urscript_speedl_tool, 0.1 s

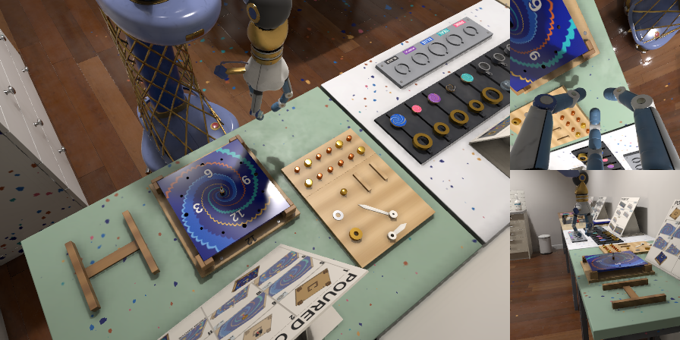R 27 579 505, 0 100 1, 40 -1 92, 31, tips 0 -24 147, 20 12 147, -20 12 147. Base. Camera 715, 1 86 50, 100 -1 0

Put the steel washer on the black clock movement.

speedl(in_tool([0.000, 0.000, 0.000, 0.00, 0.00, 0.00]), a=5)
rq_move(87)
set_thumb([0.000, -0.187, -0.006])
set_index([0.170, 0.096, -0.006])
set_middle([-0.170, 0.096, -0.006])
set_base([0.000, 0.000, 0.00])
